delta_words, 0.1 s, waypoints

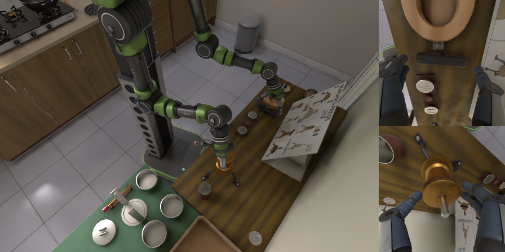R 130 844 402, 23 97 8, 14 -12 98, 78, tips 0 -48 145, 12 47 146, -12 47 146. L 429 968 774, 0 100 0, 71 0 -70, 126, tips 0 74 145, 12 -73 147, -12 -73 147. Base. Camera 1901, -3 83 56, 100 3 0

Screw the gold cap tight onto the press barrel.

R near 2 ccw 45 open 1t500500500i500501500m500501500 L right 1 tipaway 0 close 1t500500500i500500500m500501500 B500500500
